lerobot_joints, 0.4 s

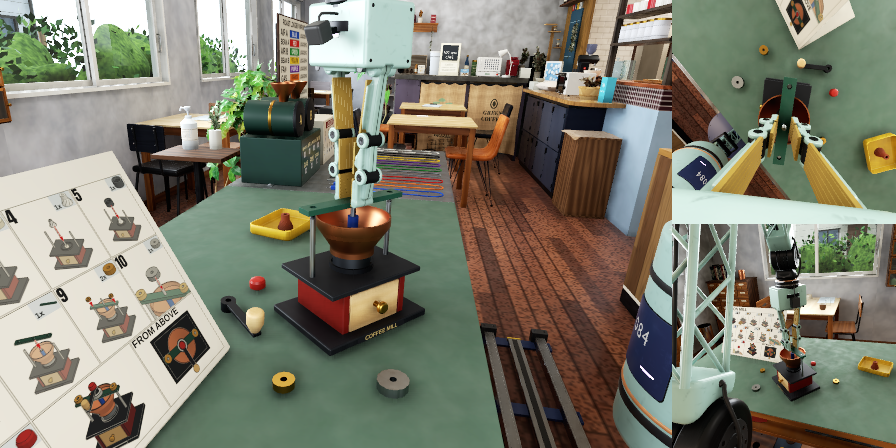R joints -4 21 127 0 32 -44, 592 41 208, 0 0 -100, 75 -67 0, 23. Torso joints 145. Camera 503 674 380, 17 -93 -34, -98 -19 2
{"j1.pos": -4.1, "j2.pos": 21.2, "j3.pos": 126.8, "j4.pos": 0.1, "j5.pos": 32.1, "j6.pos": -44.2, "grip.pos": 13, "t1.pos": 144.6}

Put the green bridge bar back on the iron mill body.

{"j1.pos": -4.1, "j2.pos": 22.4, "j3.pos": 127.7, "j4.pos": 0.0, "j5.pos": 29.9, "j6.pos": -44.2, "grip.pos": 0, "t1.pos": 144.7}
